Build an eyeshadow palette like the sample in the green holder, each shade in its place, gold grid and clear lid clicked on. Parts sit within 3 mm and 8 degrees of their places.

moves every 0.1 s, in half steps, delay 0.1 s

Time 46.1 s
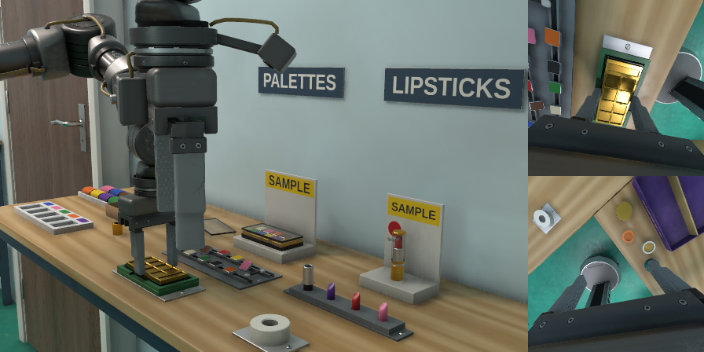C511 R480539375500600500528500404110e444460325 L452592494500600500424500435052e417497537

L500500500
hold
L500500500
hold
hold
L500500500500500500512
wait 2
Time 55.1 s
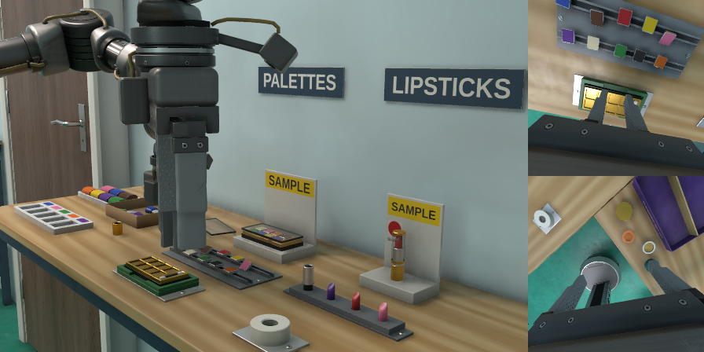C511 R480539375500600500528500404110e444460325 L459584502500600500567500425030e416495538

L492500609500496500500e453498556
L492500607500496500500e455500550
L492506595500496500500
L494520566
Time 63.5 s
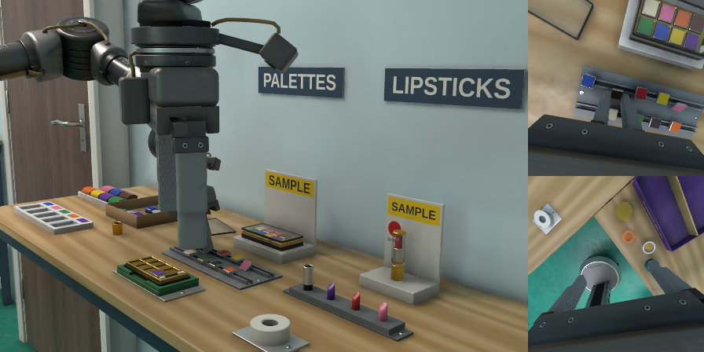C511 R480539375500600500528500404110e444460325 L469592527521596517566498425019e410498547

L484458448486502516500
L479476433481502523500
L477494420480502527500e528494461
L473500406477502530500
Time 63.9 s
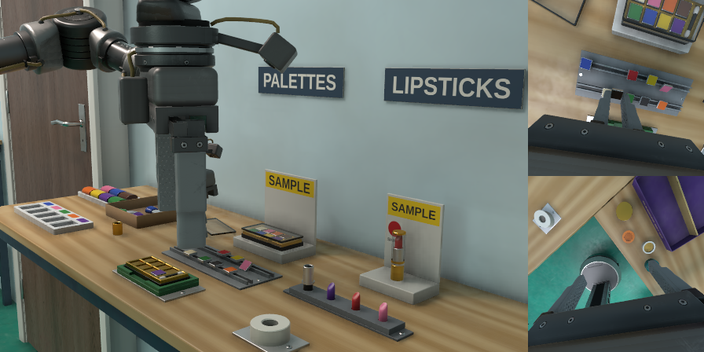C511 R480539375500600500528500404110e444460325 L467585519511599508566499425019e412494544

L470500397477502530500
L467498393476502528500
L472504410479502524500
L481512438485502518500
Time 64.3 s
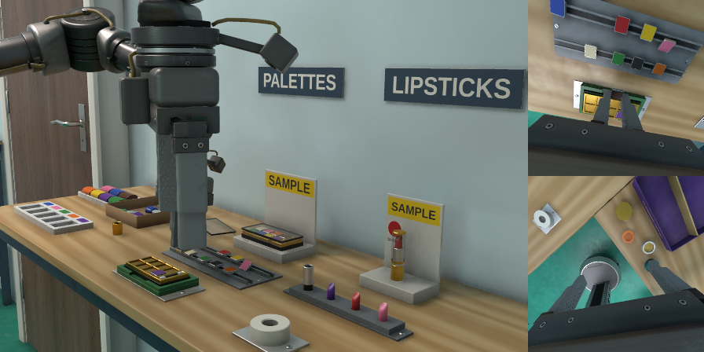C511 R480539375500600500528500404110e444460325 L461585499491599493565500424019e418495535

L490516467492500510500
L494510485497500503500
hold
hold
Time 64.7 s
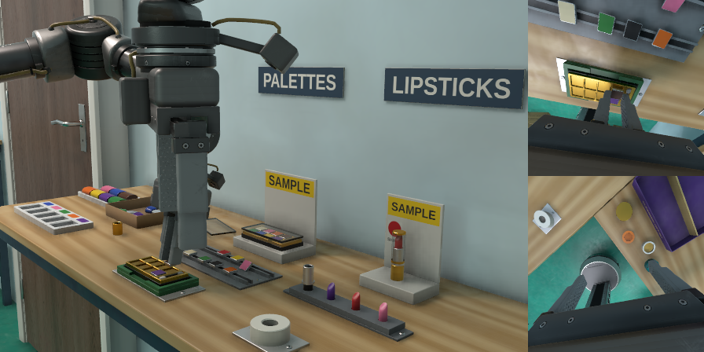C511 R480539375500600500528500404110e444460325 L458587490483598486565500424019e421498532

hold
L500506500
L500512500
L500514500
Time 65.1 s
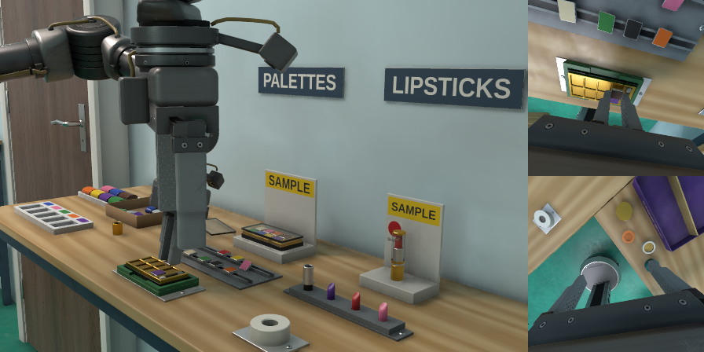C511 R480539375500600500528500404110e444460325 L458587490483598486565500424019e421498532

L500512500
hold
hold
hold
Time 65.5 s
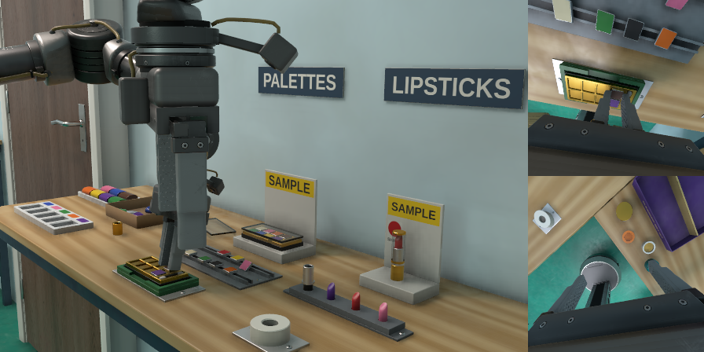C511 R480539375500600500528500404110e444460325 L458590490483598486565500424019e421500532

L500500500500500500510
L500500500500500500509
hold
hold
L499496502
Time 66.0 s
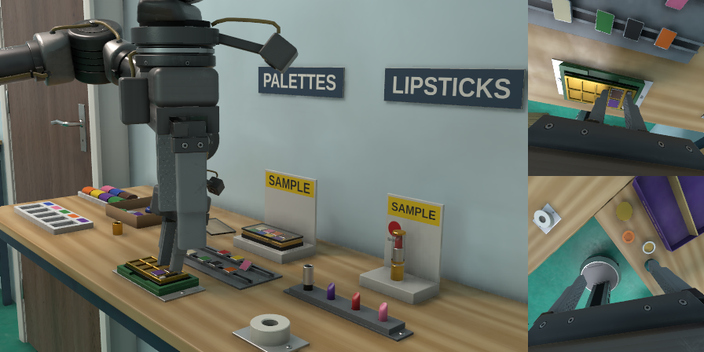C511 R480539375500600500528500404110e444460325 L458590490483598486565500424028e421500532

L501482503501500498500
L508468507503500497500
L531470528507502492500
L557480549510502489500
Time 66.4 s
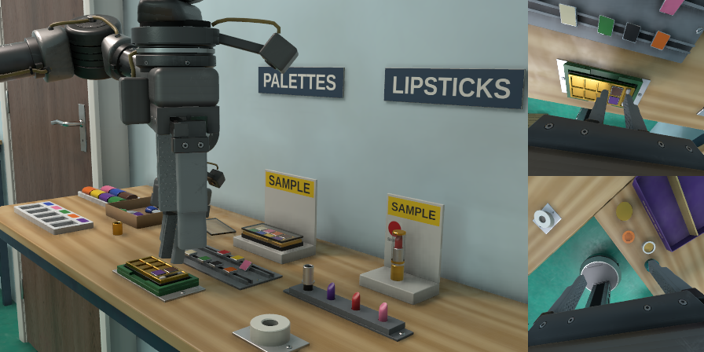C511 R480539375500600500528500404110e444460325 L459586491485598487564500424028e421498532

L576492567511502487500
L586500574512500485500
L589502578512500485500
L584504574512502485500
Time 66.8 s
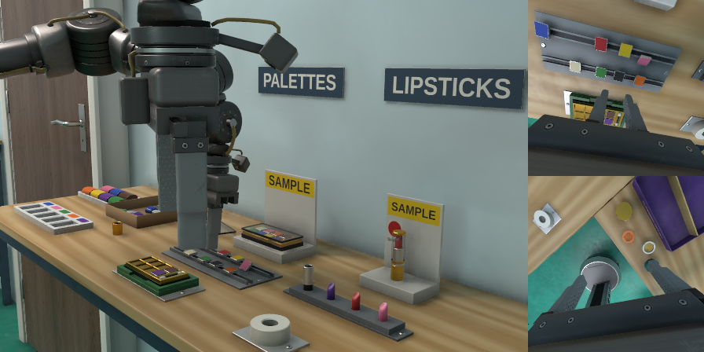C511 R480539375500600500528500404110e444460325 L474584504493600494564500423028e422496528

L561514555510502489500
L539526535
L518524515503500497500
hold
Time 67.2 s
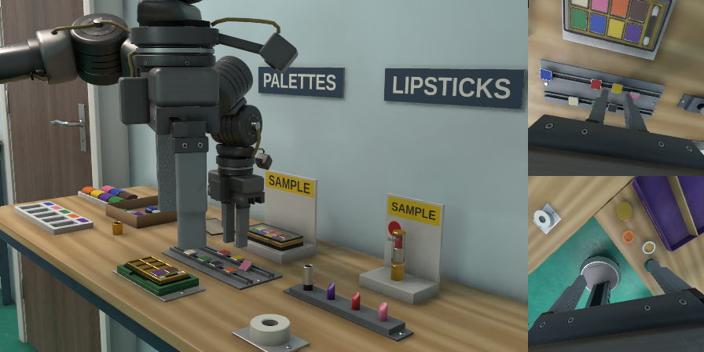C511 R480539375500600500528500404110e444460325 L485587514499600500563500422028e426500522

hold
hold
hold
L500512500
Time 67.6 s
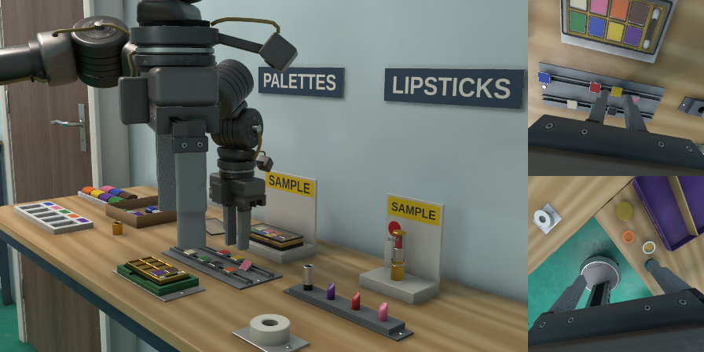C511 R480539375500600500528500404110e444460325 L486588514500600500563500422028e427501521

L500526500500502500500
L500530500
L500522500
L498512499500502500500
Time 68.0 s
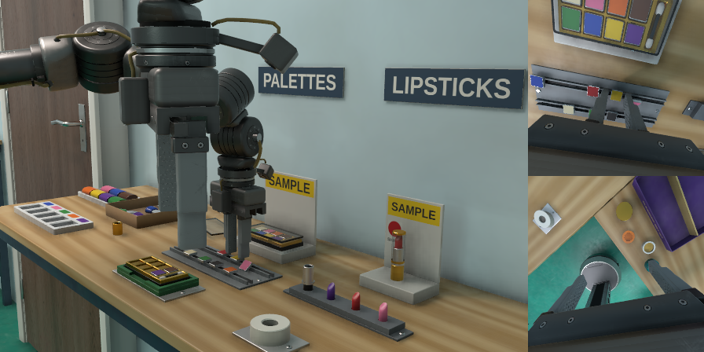C511 R480539375500600500528500404110e444460325 L486592514500600500562500422028e427503521

hold
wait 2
L500500500500500500489
hold
hold
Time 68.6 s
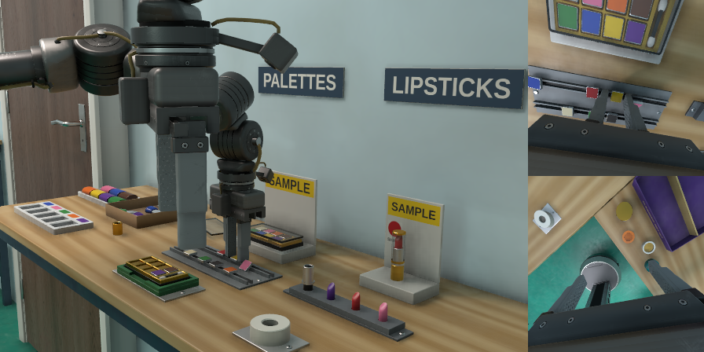C511 R480539375500600500528500404110e444460325 L486593514500600500562500421028e427504521

hold
L500496500e498490499
L500484500
L495468496500498500497
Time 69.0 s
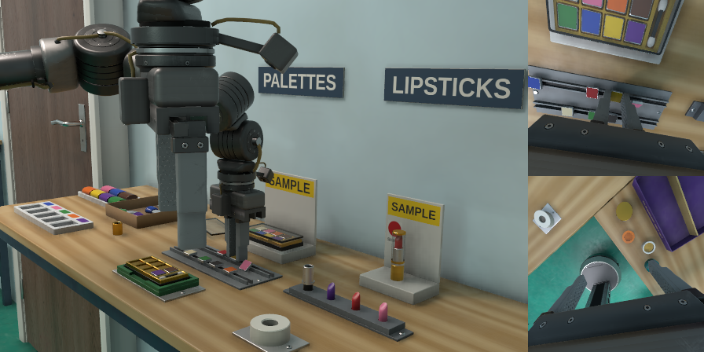C511 R480539375500600500528500404110e444460325 L486593514500600500562500421019e427504521

L474460483500498500497
L452460468500498500497
L430474457
L418488450500498500500
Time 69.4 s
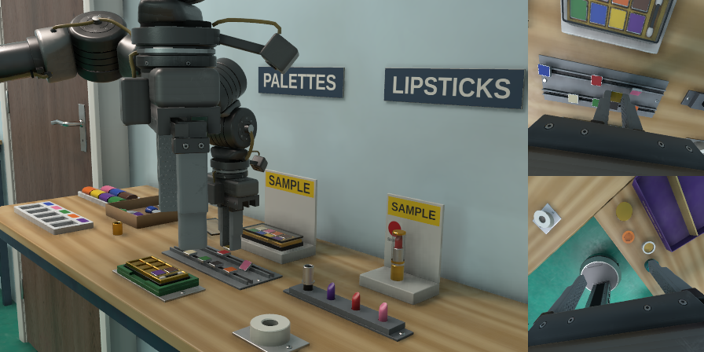C511 R480539375500600500528500404110e444460325 L481587511500600500563500422019e424497525

L411498446
L412500444
L412502444499498502500e483492524
L415502445e488492517
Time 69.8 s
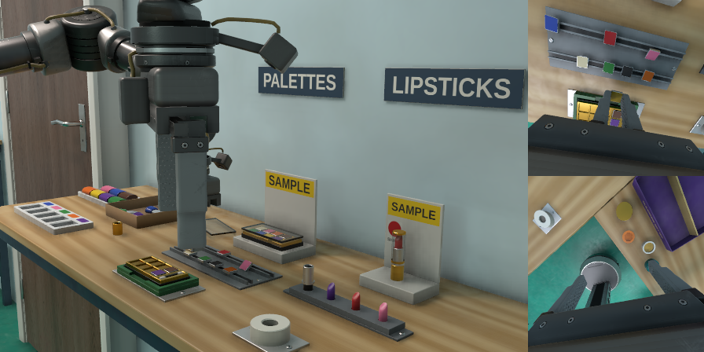C511 R480539375500600500528500404110e444460325 L465585501500600500563500423019e418494534

L433510455e495500509
L455516470497498501500e498506506
L477516486e502510501
hold
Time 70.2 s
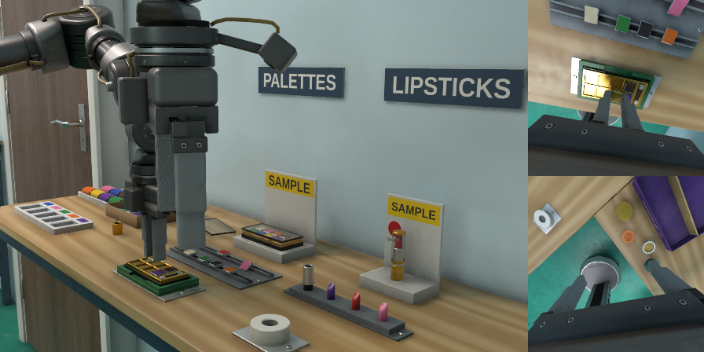C511 R480539375500600500528500404110e444460325 L451587492500600500564500423019e417494536

hold
hold
hold
L499504502
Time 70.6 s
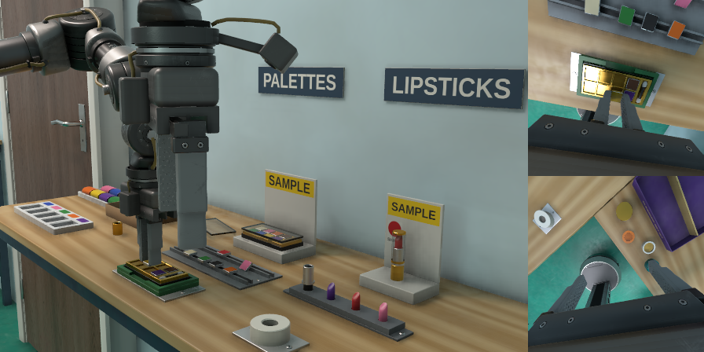C511 R480539375500600500528500404110e444460325 L450588491500600499565500424019e417494537

L499510502
L500512500
L500512500
hold
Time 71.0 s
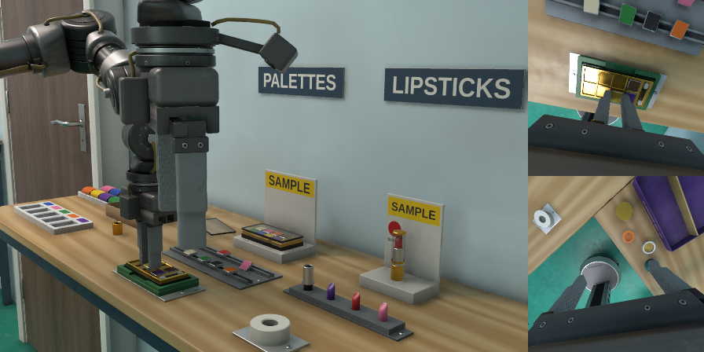C511 R480539375500600500528500404110e444460325 L450589491500600499565500424019e417496537

L500502500
hold
hold
L500500500500500500511
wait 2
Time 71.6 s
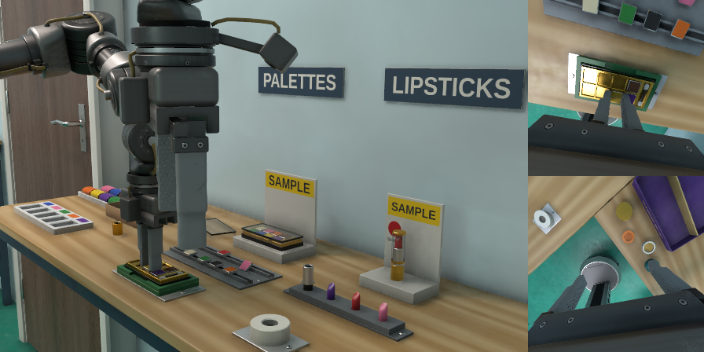C511 R480539375500600500528500404110e444460325 L450590492500600499565500424019e417496537

hold
L500492500
L502476501500502500500
L522468503500504500500
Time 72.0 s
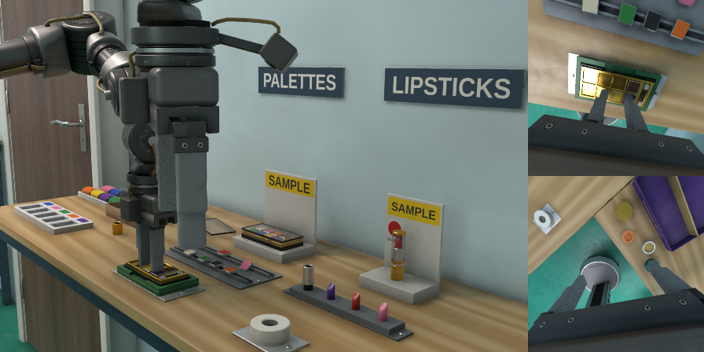C511 R480539375500600500528500404110e444460325 L450590492500600499565500424030e417496537

L556472511502506501500
L583484516502506501500
L599494520500506500500
L603498521501506498500
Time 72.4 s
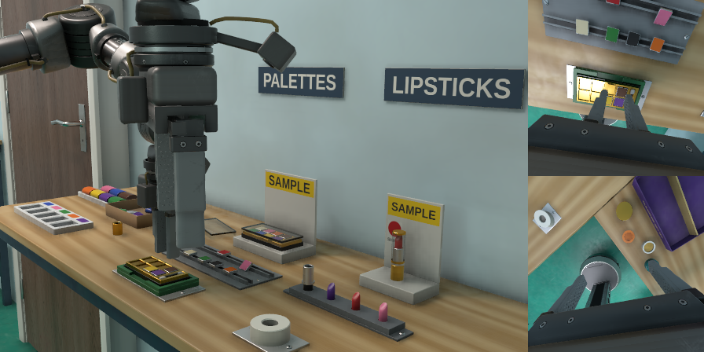C511 R480539375500600500528500404110e444460325 L460585493499600500562500421030e419493533

L605500522501508498500
L589506518501506498500
L561520513501504498500
L533526507
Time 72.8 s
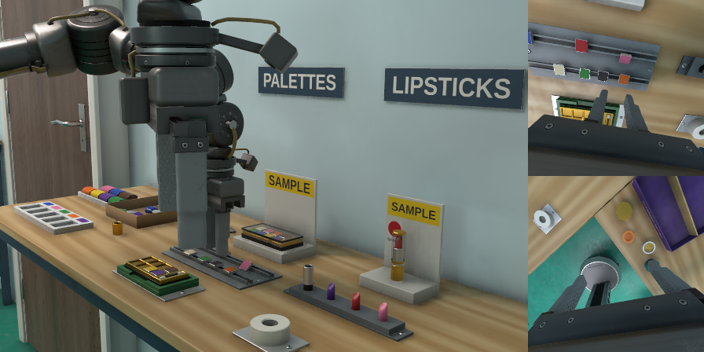C511 R480539375500600500528500404110e444460325 L479585497499600500558500419030e426496521

L514518503
hold
hold
hold
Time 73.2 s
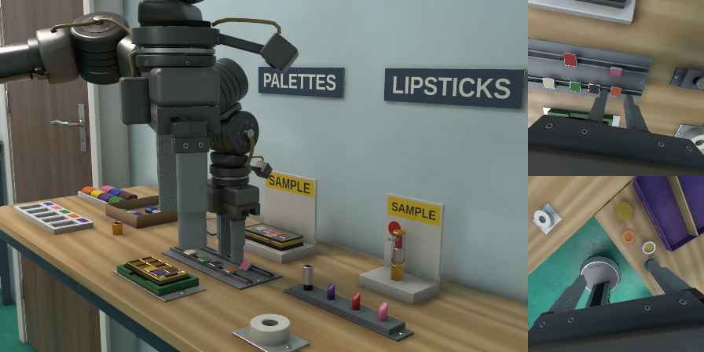C511 R480539375500600500528500404110e444460325 L484588498500600500558500418030e428499517

L500514500500498500500
L499528502
L497532501500496500500
L498522499
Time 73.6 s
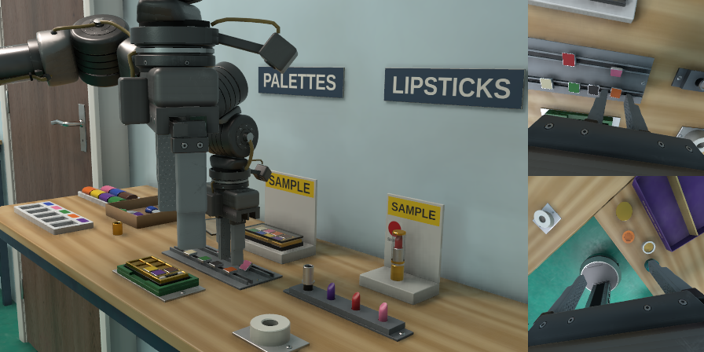C511 R480539375500600500528500404110e444460325 L484591498500600500558500419030e428501517

L498510499
hold
L500500500
hold
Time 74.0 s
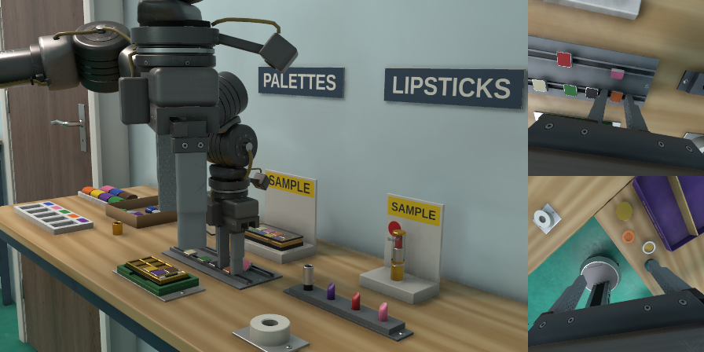C511 R480539375500600500528500404110e444460325 L483593498500600500560500420030e428503518

hold
L500500500500500500487
hold
hold
hold
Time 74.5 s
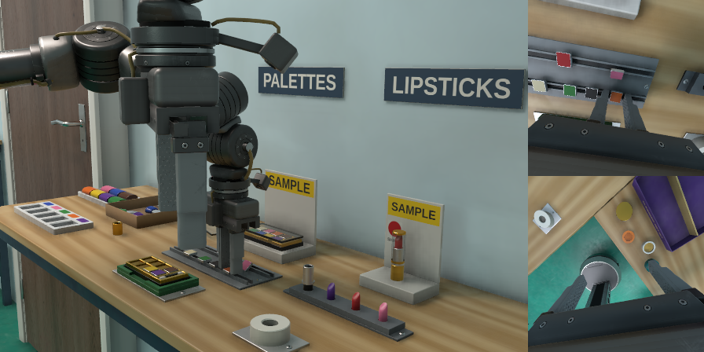C511 R480539375500600500528500404110e444460325 L484594498500600500560500420020e428503517

L500500500500500500496
hold
L497490501
L496470501e496474501
L473456497500498500500e484460522
L437458493500494500500e469458553
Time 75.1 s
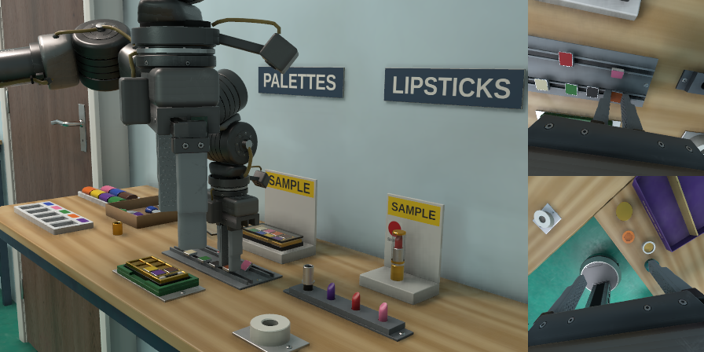C511 R480539375500600500528500404110e444460325 L483591498500600500560500420019e428501518

L403472492500492500500e456466578
L384486492
L393500492499496502500
L414512491499496502500
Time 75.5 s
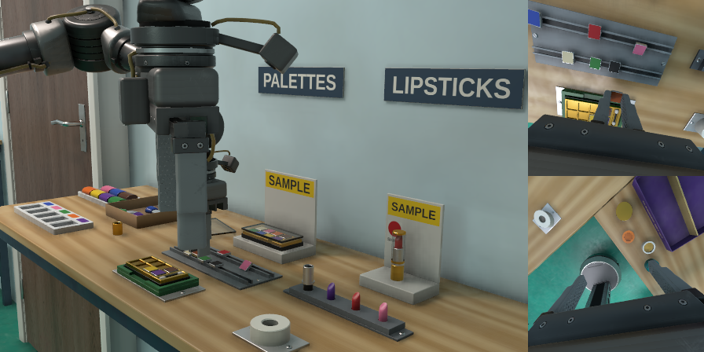C511 R480539375500600500528500404110e444460325 L467585497501600501563500422019e421494530

L448516492499496502500
L476512496
L494504500
hold
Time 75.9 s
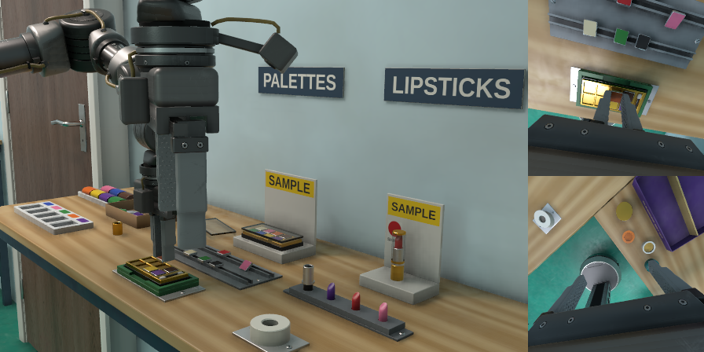C511 R480539375500600500528500404110e444460325 L455587495500600500564500423019e417495537

hold
L500504500
L500510500
L500514500
L500512500
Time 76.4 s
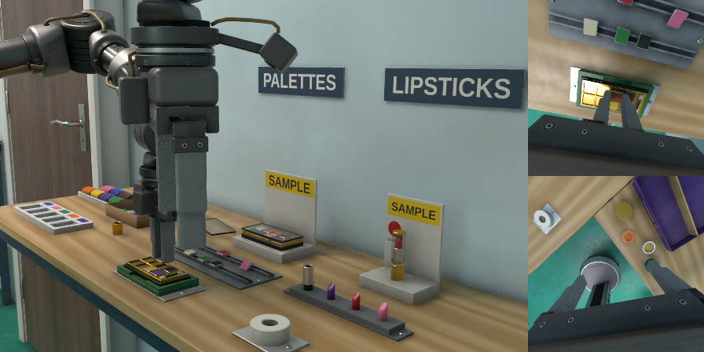C511 R480539375500600500528500404110e444460325 L455588496500600500564500423019e417496537

L500508500
hold
hold
hold
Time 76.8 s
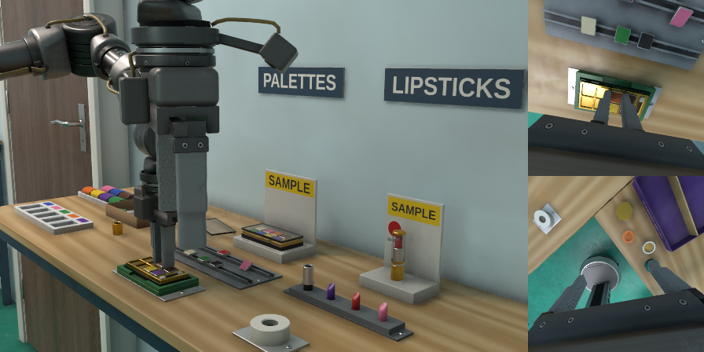C511 R480539375500600500528500404110e444460325 L455590496500600500564500423019e417497537

L500500500500500500511
hold
hold
hold
L499490502
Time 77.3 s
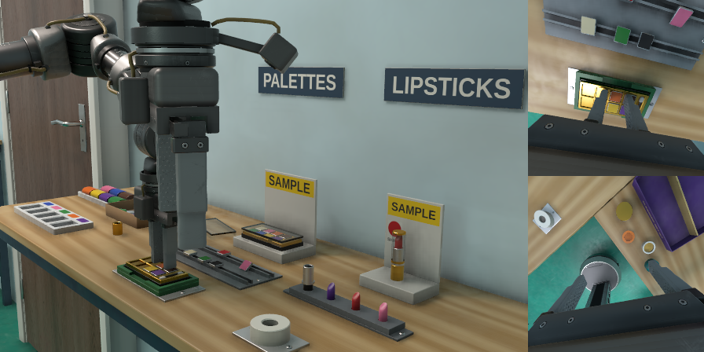C511 R480539375500600500528500404110e444460325 L455590496500600500564500423030e417497537

L501474504
L505468523500502500500
L511472555500504500500
L517484584500506500500
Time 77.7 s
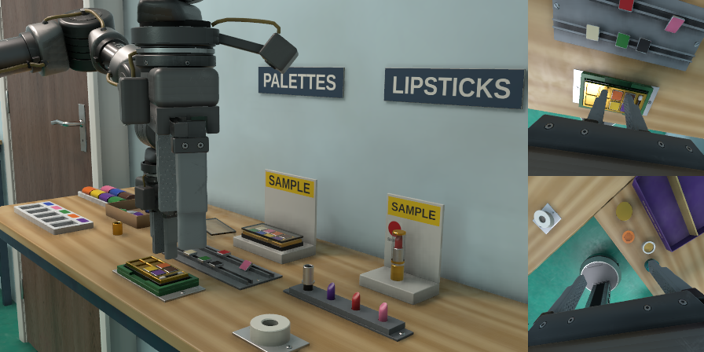C511 R480539375500600500528500404110e444460325 L456586498500600500564500423030e416495538

L520494602e467492539
L520498607500506500500e471496534
L522498607500506500500e475498529
L521500605e479502524
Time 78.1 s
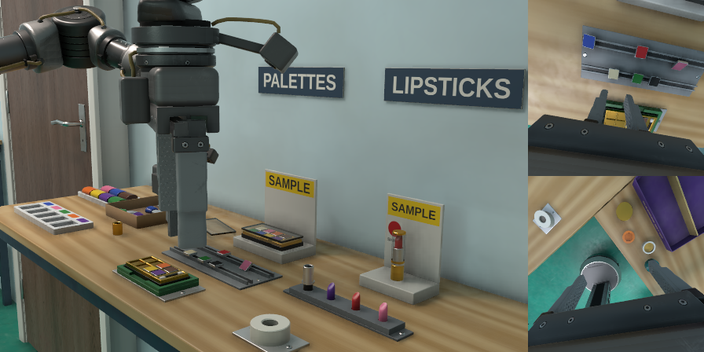C511 R480539375500600500528500404110e444460325 L460584518500600500561500420030e410493545

L521500605500504500500
L517508591
L512522562500504500500
L505526534
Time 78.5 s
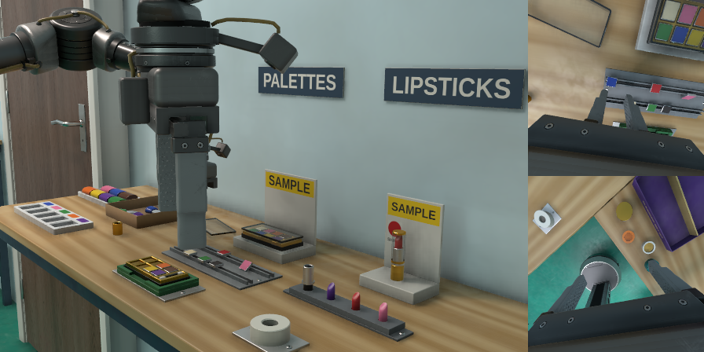C511 R480539375500600500528500404110e444460325 L464585537500600499559500419030e407494549

L502516513
hold
hold
hold
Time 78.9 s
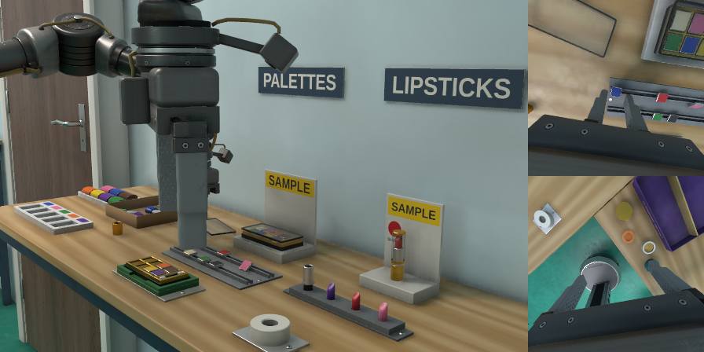C511 R480539375500600500528500404110e444460325 L464588540500600500558500418030e407496549

L500512500
L501526498501498498500
L501530498
L500522500500498500500
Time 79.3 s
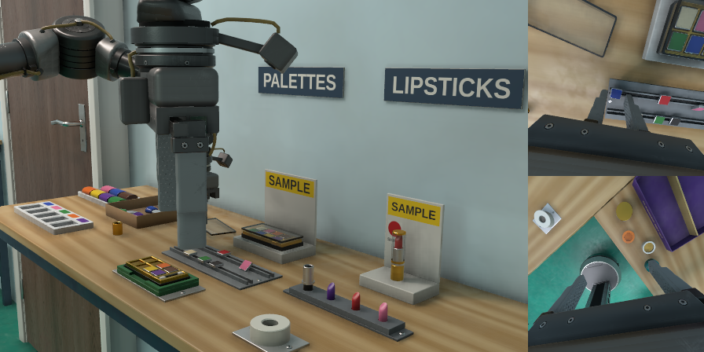C511 R480539375500600500528500404110e444460325 L464591540500600500558500419030e408498550

L500510500
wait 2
L500500500
hold
L500500500500500500487
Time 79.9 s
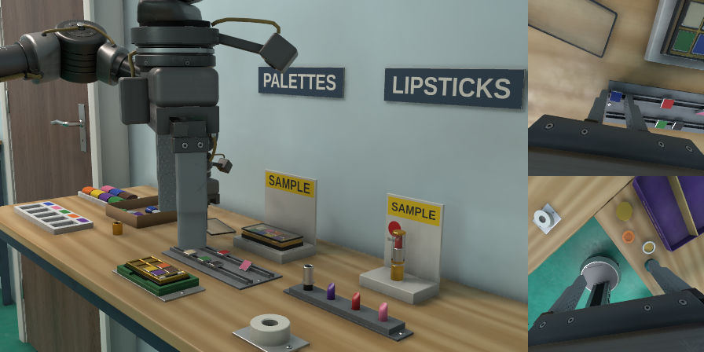C511 R480539375500600500528500404110e444460325 L464593540500600500559500419030e408500550

hold
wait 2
L500500500500500500496
hold
L498490499
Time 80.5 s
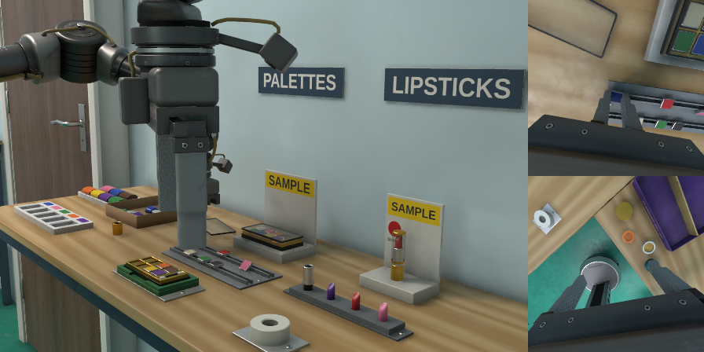C511 R480539375500600500528500404110e444460325 L464593540500600500559500419019e408500549

L499474497
L492462480500498500500
L481460451500496500500
L469468424500496500500
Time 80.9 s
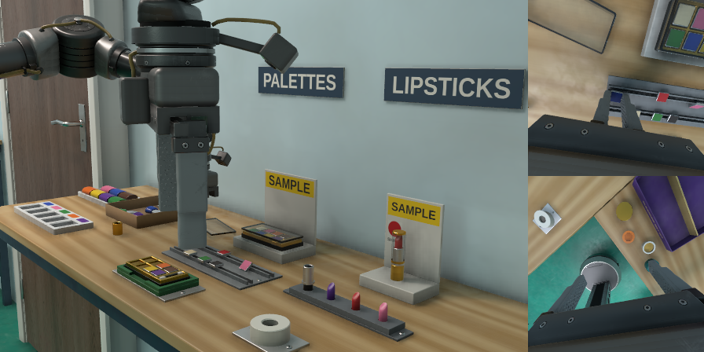C511 R480539375500600500528500404110e444460325 L463588537500600500560500420019e407497550

L463484407500496500500e500480494
L459496399500496500500
L458500394499496502500
L458500396499496502500
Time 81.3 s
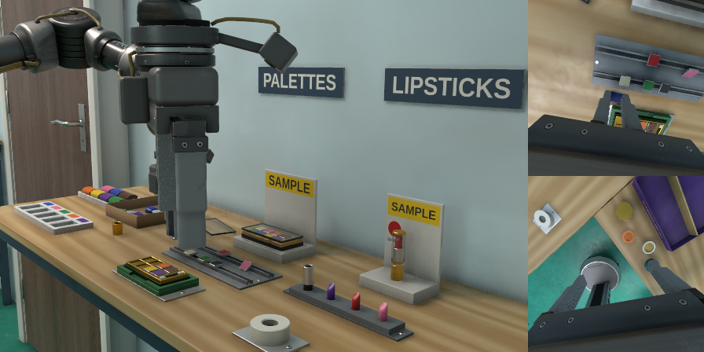C511 R480539375500600500528500404110e444460325 L456585519501600500562500421019e407493549

L458500396499496502500
L462506408500496500500
L471512431
L485514459498498499500
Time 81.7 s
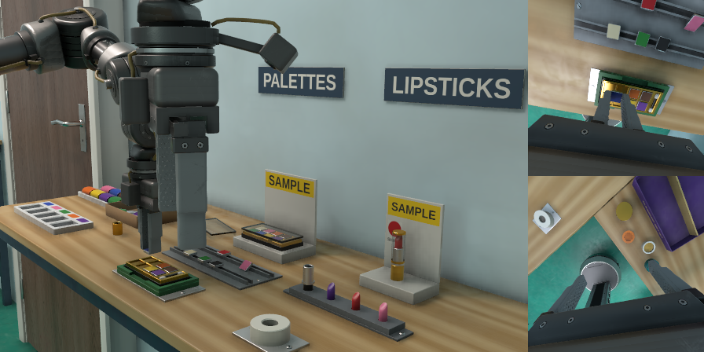C511 R480539375500600500528500404110e444460325 L448586500500600501564501423019e412494544

L493510483
hold
hold
hold
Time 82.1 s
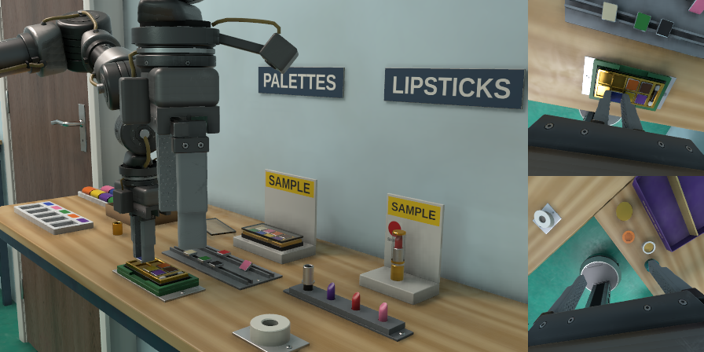C511 R480539375500600500528500404110e444460325 L447588496500600500564500423019e413495542

L500504500
L500510500
L500514500
L500512500
hold
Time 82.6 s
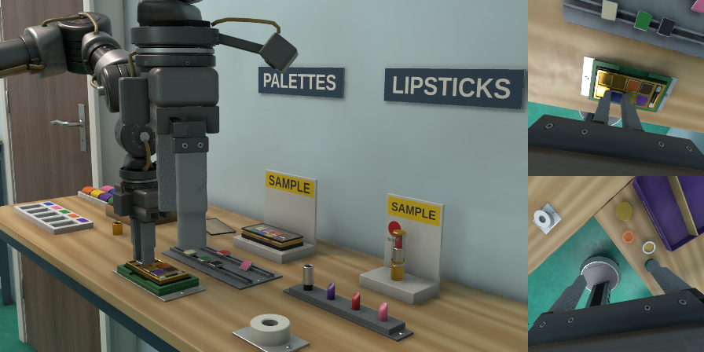C511 R480539375500600500528500404110e444460325 L447589496500600500564500423019e414496542

hold
hold
L500500500500500500511
hold
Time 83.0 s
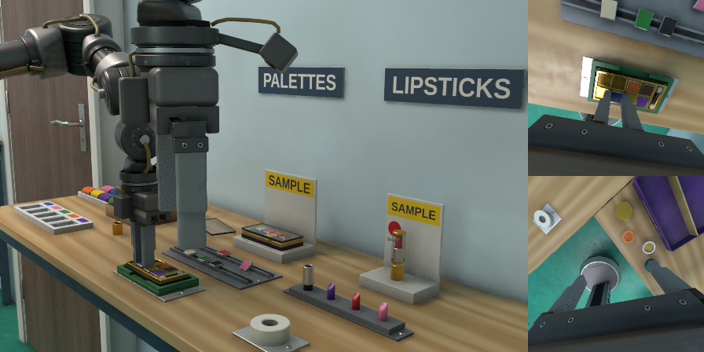C511 R480539375500600500528500404110e444460325 L447590496500600500564500423019e414497542

hold
hold
L498498499
L500484500503500499500
L508470503504500495500e497470490
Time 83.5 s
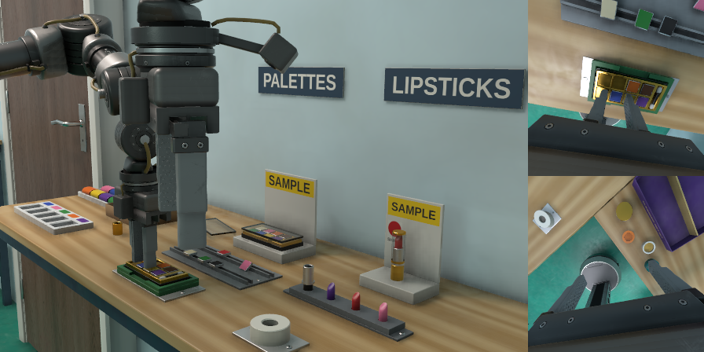C511 R480539375500600500528500404110e444460325 L447590496500600500564500423030e414497542

L534466506510500489500
L564474512514500484500
L590486516517500483500
L607496522515500480500
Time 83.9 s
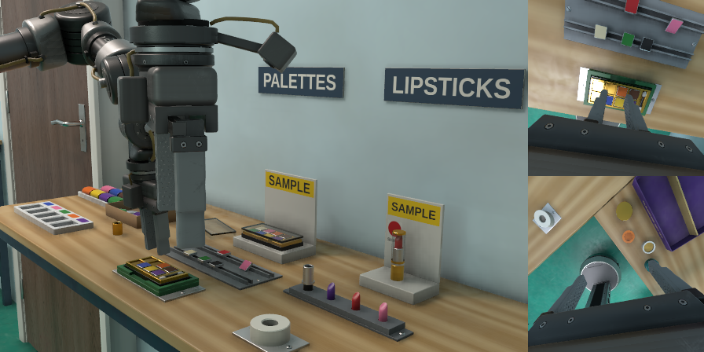C511 R480539375500600500528500404110e444460325 L455584498508599507564500423030e415492538

L612500524515500480500
L612498524518500479500
L607496522518500479500e532506443
L595500518518500479500e529510449
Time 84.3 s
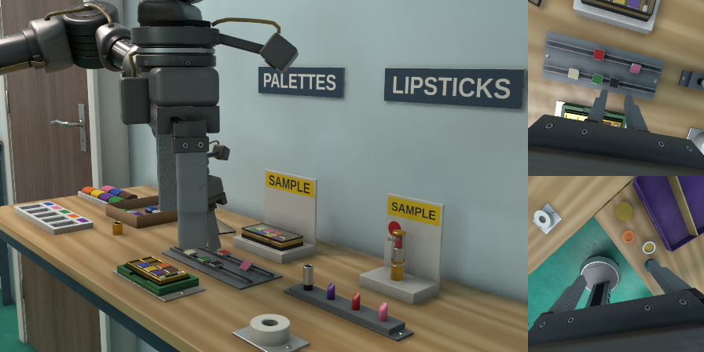C511 R480539375500600500528500404110e444460325 L476584502521596518565500424030e421493529

L569518514512500485500e523522464
L542536508e519532477
L520532505
hold
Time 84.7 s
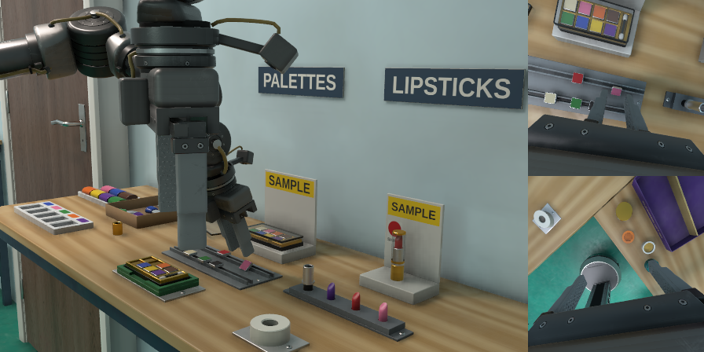C511 R480539375500600500528500404110e444460325 L489588505528593524565500424030e426496521

hold
hold
hold
L500514500
